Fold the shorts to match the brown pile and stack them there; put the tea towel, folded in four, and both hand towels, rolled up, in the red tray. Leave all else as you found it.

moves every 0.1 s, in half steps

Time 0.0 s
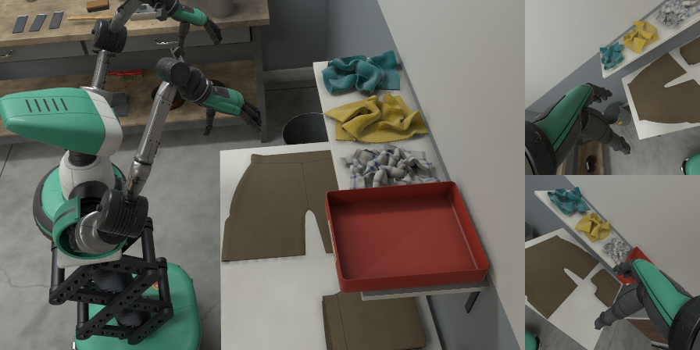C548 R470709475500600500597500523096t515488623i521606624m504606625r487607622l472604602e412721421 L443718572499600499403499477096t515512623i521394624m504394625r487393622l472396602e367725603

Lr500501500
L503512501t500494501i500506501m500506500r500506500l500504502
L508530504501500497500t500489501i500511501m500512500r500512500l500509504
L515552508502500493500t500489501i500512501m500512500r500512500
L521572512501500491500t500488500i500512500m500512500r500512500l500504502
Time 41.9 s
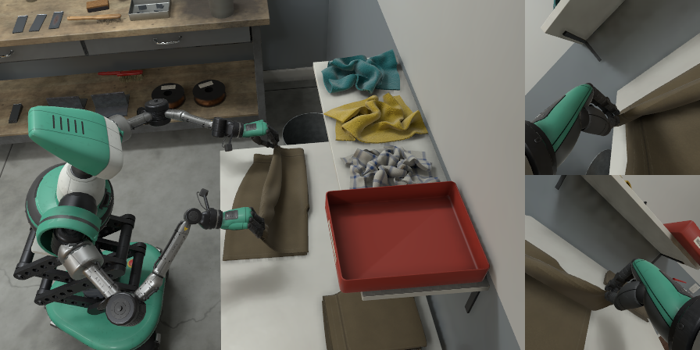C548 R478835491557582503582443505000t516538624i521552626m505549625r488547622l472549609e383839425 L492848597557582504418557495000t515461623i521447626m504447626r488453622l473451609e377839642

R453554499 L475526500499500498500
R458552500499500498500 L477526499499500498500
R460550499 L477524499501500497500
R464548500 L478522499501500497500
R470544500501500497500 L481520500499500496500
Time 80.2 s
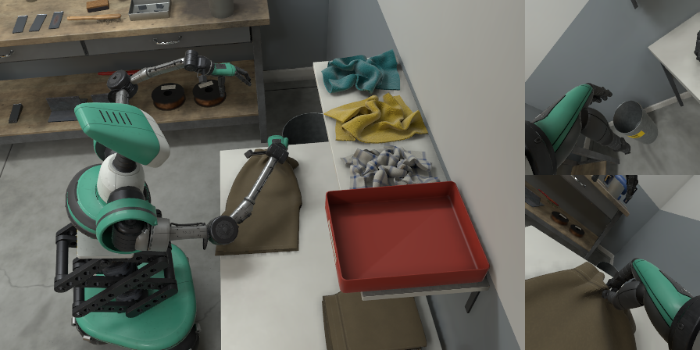C548 R492858596500596528499472596000t522538624i523554627m507548625r487547621l473549609e449841494 L456827658525597506406526477096t515512623i521394624m504394626r487393622l472396602e343817661

L502504499499508498500t500490501i500505501m500506499r500506500l500504502
L503510497499516498500t500484501i500511501m500511499r500512500l501508504
L508516497499524496500t499485501i500514501m500511500r500512500l500508504
L509518497498530494500t499487500i500512500m500513500r500512500
L509520497497532492500t500494500i500512500m500513500r500512500l500506503
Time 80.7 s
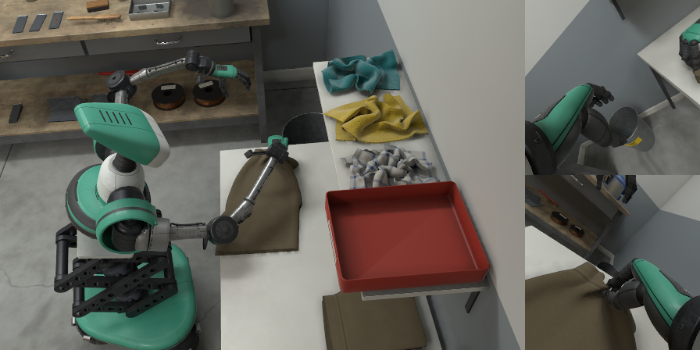C548 R492858596500596528499472596000t522538624i523554627m507548625r487547621l473549609e449841494 L458830657528596501404528493072t515495624i521409625m504406625r487406622l472404606e342818661

L509520497496532493500t500494500i500505500m500511500r500510500l501509503
L511520496496534493500i500505500m500505500r500505500l501510502
L511522494497534492500t500495500i500501500m500499500r500503500
L511522494497534492500t500491500i500504500m500499500r500501500
L511520496497534492500t500499500i500501500m500501500
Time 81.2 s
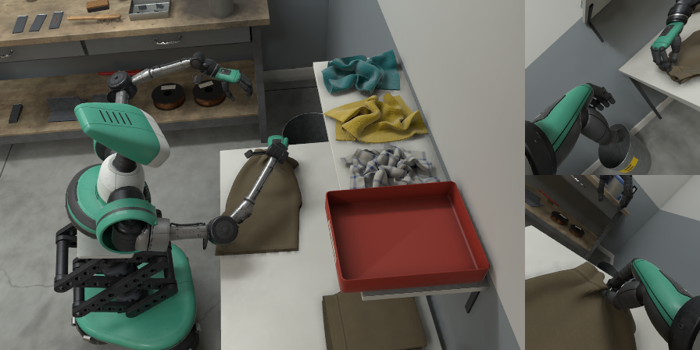C548 R492858596500596528499472596000t522538624i523554627m507548625r487547621l473549609e449841494 L461835655533594488409535522056t515487624i521416625m504415625r487416622l473415609e343819661

L511522496496532493500t500503500
L511522496496532495500t500505500
L511522496498534494500
L513520496497534492500
L511520496497534492500e539496504
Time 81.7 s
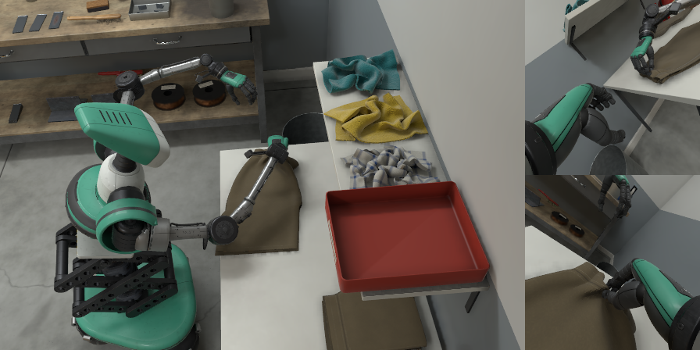C548 R492858596500596528499472596000t522538624i523554627m507548625r487547621l473549609e449841494 L464841654533591475422541547057t515489624i521417625m504417625r487416622l473415609e351820662

L511520494497534492500
L513518494497532492500
L513524494496532495500
L513522496496534495500
L511520496497532492500
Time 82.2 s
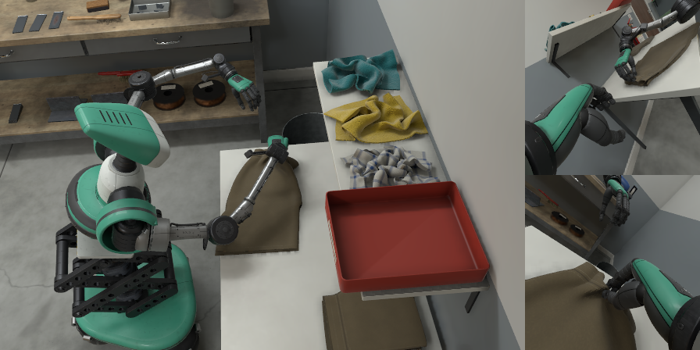C548 R492858596500596528499472596000t522538624i523554627m507548625r487547621l473549609e449841494 L467847652529588462443548567057t515489624i521417625m504417625r487416622l473415609e365820661

L509516495498526494500
L507512496499518498500
L504508499500510500500
hold
hold
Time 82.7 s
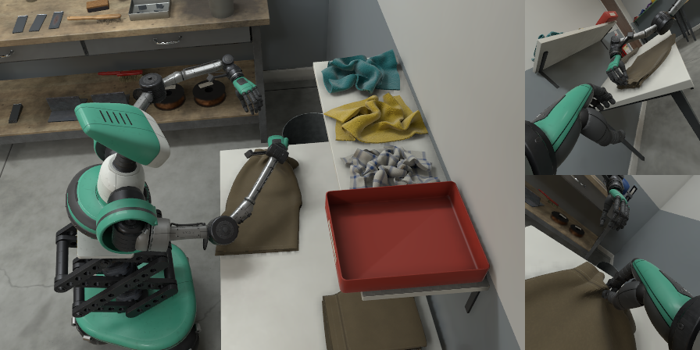C548 R492858596500596528499472596000t522538624i523554627m507548625r487547621l473549609e449841494 L469850651526587457455550574057t515489624i521417625m504417625r487416622l473415609e373821659

hold
Re506484492
Re511466484
R502496499e514456480
Re513454481
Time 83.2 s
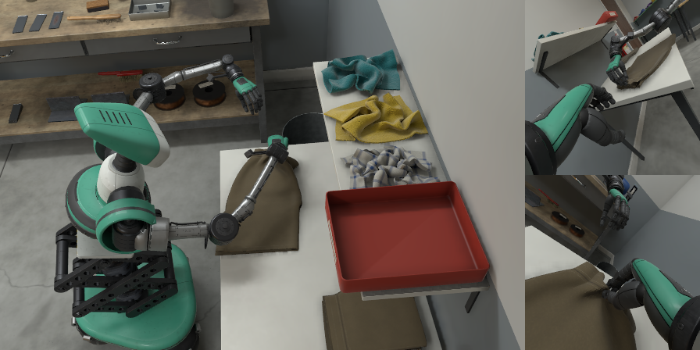C548 R492858596500596527499473596000t522538624i523554627m507548625r487547621l473549609e451835491 L469850651526587457455550574057t515489624i521417625m504417625r487416622l473415609e373821659

Re509454484
Re506452487
Re505452490
Re504454492
R500498500e501454497
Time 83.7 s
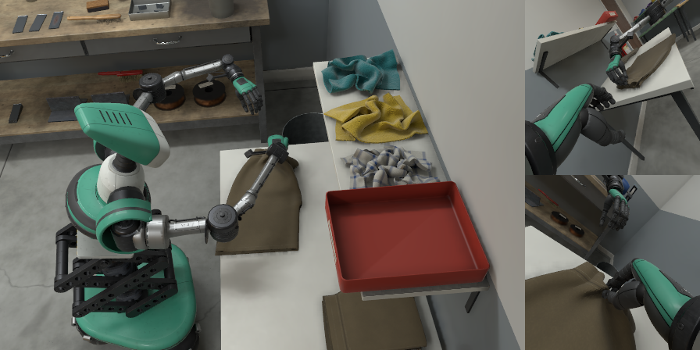C548 R492858596500596527499473596000t522538624i523554627m507548625r487547621l473549609e453822488 L469850651526587457455550574057t515489624i521417625m504417625r487416622l473415609e373821659

Re500466500
hold
hold
R500500500
hold
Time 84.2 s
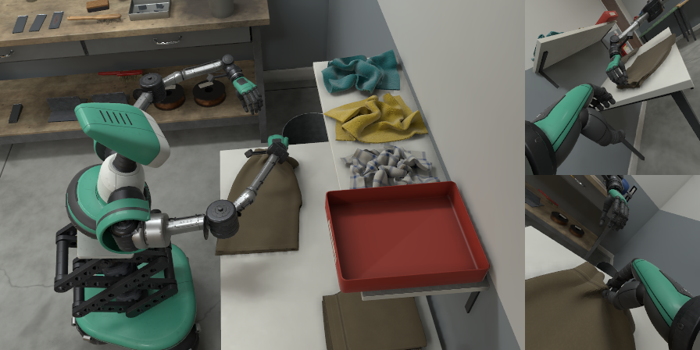C548 R492858596500596527500473596000t522538624i523554627m507548625r487547621l473549609e453818488 L469850651526587457455550574057t515489624i521417625m504417625r487416622l473415609e373821659

hold
R499498496 B501500501
R498498488 B502501503
R498500482500502500500 B504502506
R498500475500504500500 B506503508
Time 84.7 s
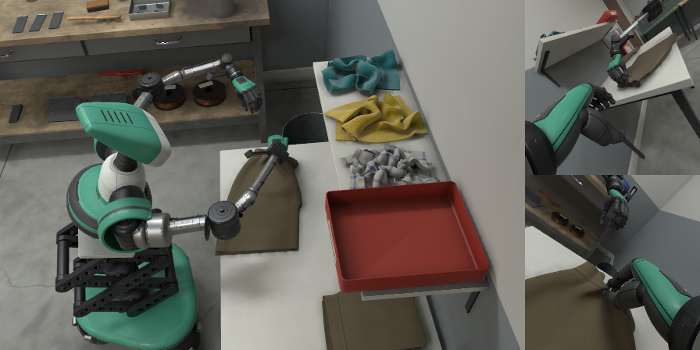C548 R492858596500596527499473596000t522538624i523554627m507548625r487547621l473549609e454818487 L468849654526587458454550573057t515489624i521417625m504417625r487416622l473415609e373821660

R496500470500504500500 B507504510
R495500461500504500500e500488456 B508504513
R493498454500506500500e497484448 B510505515
R493498448500508500500e495488442 B511505517
R494500445500508500500e494492439 B512506518
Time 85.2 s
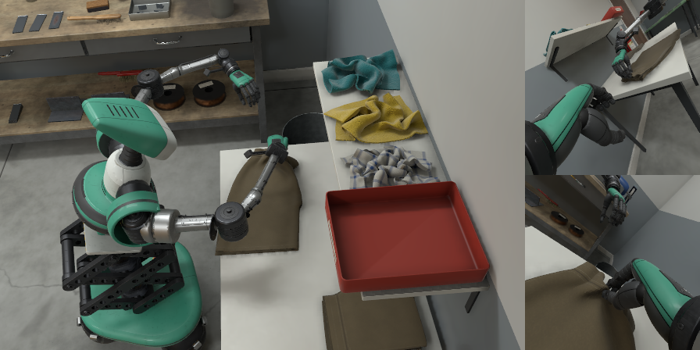C548 R492858596500596527500473596000t522538624i523554627m507548625r487547621l473549609e460815483 L466850664529587459450550571057t515489624i521417625m504417625r487416622l473415609e370821665

R491500442500506500500e491490437 B513507520
R491498437501506502500e489488436 B514507520
R491498437500508500500e486492435 B515507521
R490500434500508500500e484494434 L499498498 B515508522
R490500434499508503500e481492437 B514508522
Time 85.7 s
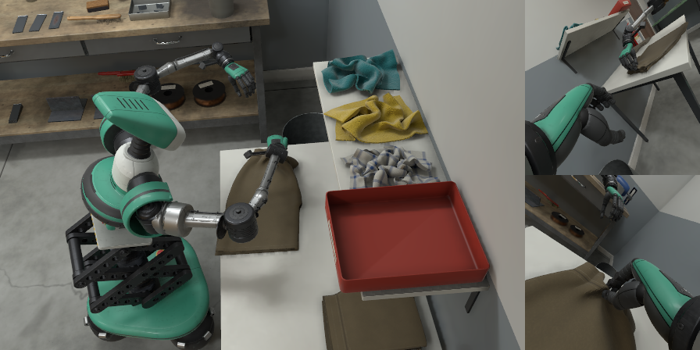C548 R492859596500596528499472596000t522538624i523554627m507548625r487547621l473549609e468813480 L461849680532587462444550567057t515489624i521417625m504417625r487416622l473415609e366822673

R490498438499508503500e479492439 B514507521
R490498438500508500500 B514507521
R492502439500508500500 B514507520
R493498443500506500500 B513506519
R493498448500506500500 B512506518
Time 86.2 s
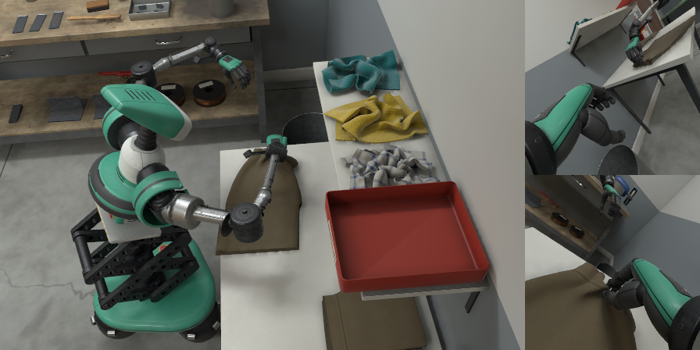C548 R491858597500596528499472596000t522538624i523554627m507548625r487547621l473549609e472812479 L456850694534587464440550562057t515489624i521417625m504417625r487416622l473415609e361821680

R495498453498506501500 B510505516
R495498460498506501500 B509505514
R495500466 B508504512
R495500472501502502500 B506503509
R497498480501502502500 B504502507
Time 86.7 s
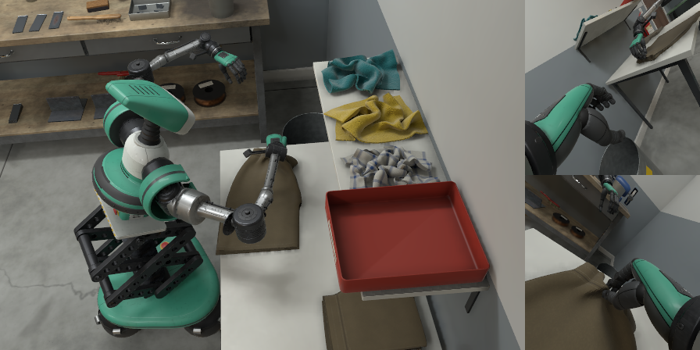C548 R491859597499596528498472596000t522538624i523554627m507548625r487547621l473549609e474813479 L452850702536587466437550559057t515489624i521417625m504417625r487416622l473415609e357821684

R497498486500502500500 B503502504
Re497490497
R500500500
hold
hold
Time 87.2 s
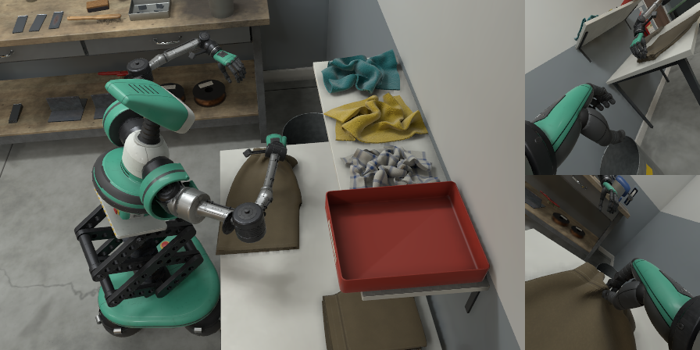C548 R491858597500596527498473596000t522538624i523554627m507548625r487547621l473549609e474812479 L451849703536587466437550559057t515489624i521417625m504417625r487416622l473415609e357821685

hold
hold
hold
R500486500
R503474501498500501500
R505462503496500499500
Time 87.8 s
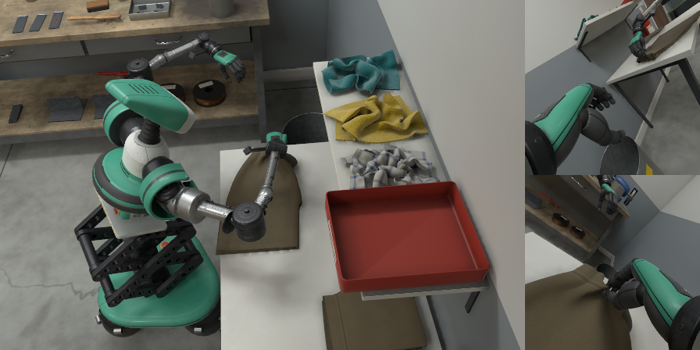C548 R491855597499596526498474596000t522538624i523554627m507548625r487547621l473549609e474811479 L451849703536587466437550559057t515489624i521417625m504417625r487416622l473415609e357821685

R508456504494502500500
R508458504494502500500
R504466505494500500500
R502476512494500500500
R501484521494500500500
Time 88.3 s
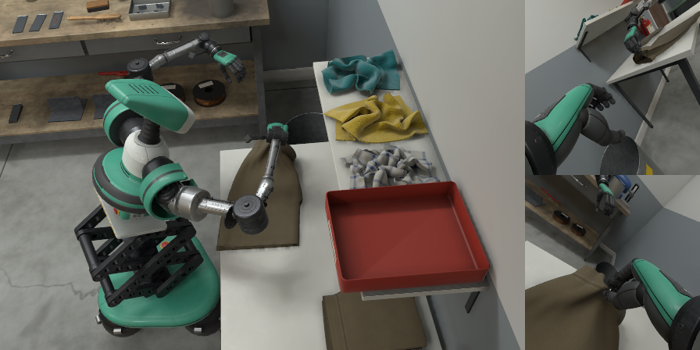C548 R492847598500598521499479598000t522538624i523554627m507548625r487547621l473549609e475807483 L451849703536587466437550559057t515489624i521417625m504417625r487416622l473415609e357821685

R501490535494500500500e514476542
R500490551494500500500
R498494558493500498500
R499496559493502498500
R498502558494502500500
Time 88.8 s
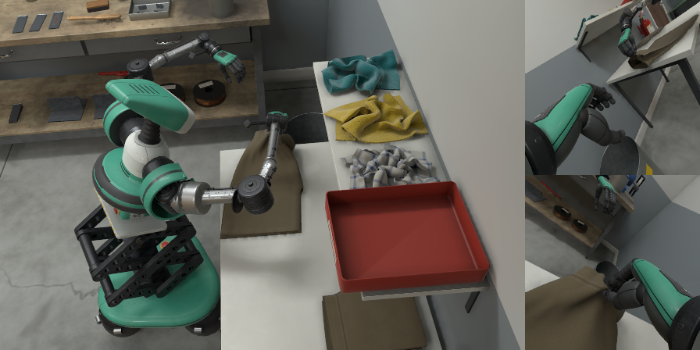C548 R492845613500599513499487599000t522538624i523554627m507548625r487547621l473549609e479802498 L451849703536587466437550559057t515489624i521417625m504417625r487416622l473415609e357821685

R497508554494500500500
R498516551493500498500
R501522546493500498500e505494558
R501526535494500500500e503498546
R499526523496500499500e501498535
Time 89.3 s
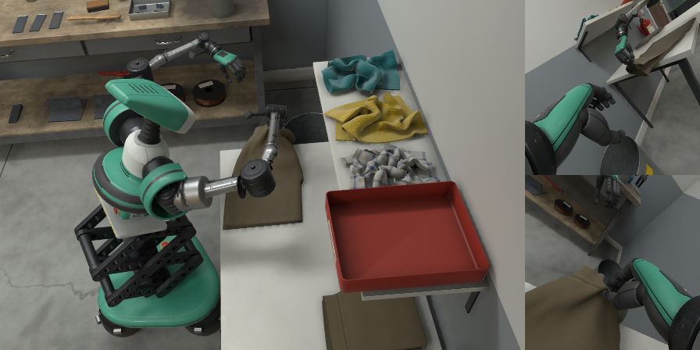C548 R492851624500600507499493600000t522538624i523554627m507548625r487547621l473549609e481801513 L451850703536587466437550559057t515489624i521417625m504417625r487416622l473415609e357821685

R499528515496500499500e501504523
R499526511496500499500
R500530506494500500500
R499534504493500498500
R501528504496502499500
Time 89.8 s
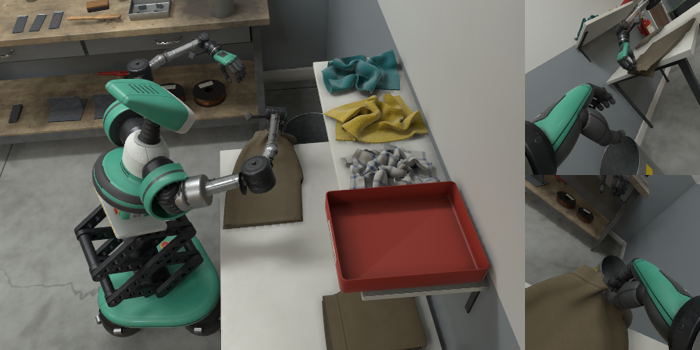C548 R492859627500600501499499600000t522538624i523554627m507548625r487547621l473549609e482802519 L451849703536587466437550559057t515489624i521417625m504417625r487416622l473415609e357821685

R501520502
R500510500498500501500
hold
hold
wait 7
Rt497529487i496481492m498494496r500503501l499502501
